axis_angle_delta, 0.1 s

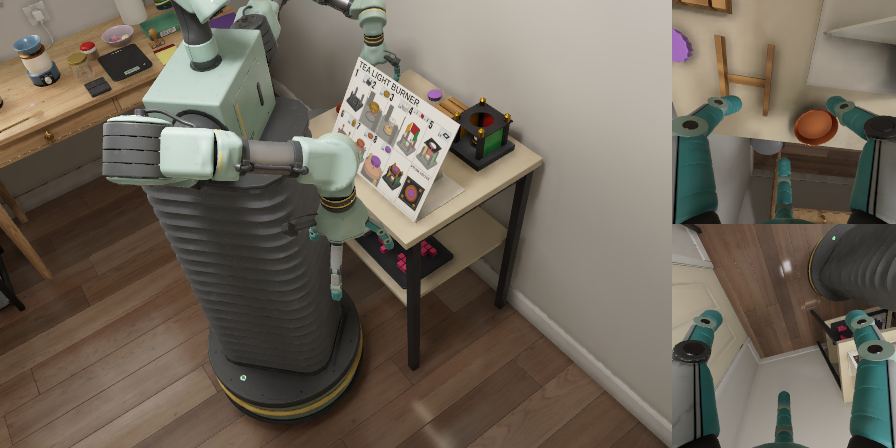R 389 -345 392, 0 0 -100, 0 100 0, 142, tips 0 -82 147, 71 41 147, -71 41 147. L 271 557 118, 0 0 -100, -9 -100 -1, 105, tips 0 61 146, 53 -30 147, -52 -30 147. Base. Camera 598 -975 1235, -22 63 -75, 97 22 -10

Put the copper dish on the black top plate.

right position: 0.0 0.0 0.0
left position: -7.0 -1.3 -1.9; rotation: -0.08 0.03 1.00 6.5; thumb: 0.0 0.0 0.0; index: 0.0 0.0 0.0; middle: 0.0 0.0 0.0
base: 0.0 0.0 0.0
